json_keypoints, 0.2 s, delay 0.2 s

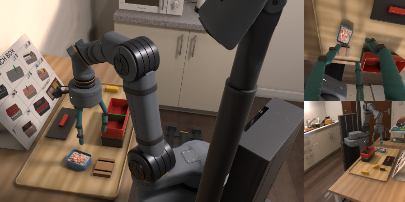R 432 118 942, 0 -1 -100, 100 -7 0, 91. Base. Camera -215 601 1672, 50 -63 -59, -75 -66 7
{"arm": {"points": [431.9, 118.9, 1062.1, 376.6, 122.0, 942.1, 487.0, 114.0, 942.1]}, "base": [0.0, 0.0, 0.000]}

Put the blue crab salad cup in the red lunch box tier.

{"arm": {"points": [418.9, 192.6, 1035.9, 356.9, 203.0, 915.9, 481.2, 183.0, 916.0]}, "base": [0.0, 0.1, 0.000]}
